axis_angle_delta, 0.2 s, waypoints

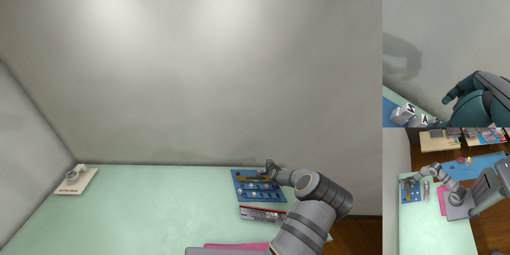R 587 -292 873, 33 -18 -93, 88 -30 37, 21, tips 13 16 105, 13 63 105, 5 37 62. Base. Camera 28 161 1576, 81 3 -58, 3 -100 0

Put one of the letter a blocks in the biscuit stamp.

position: 1.1 -0.4 -0.8; rotation: 0.08 0.61 0.79 18.8; gripper: 2.0; thumb: 0.0 -0.1 0.0; index: 0.0 0.1 0.0; middle: 0.0 0.0 0.0
base: 0.0 -0.1 0.0
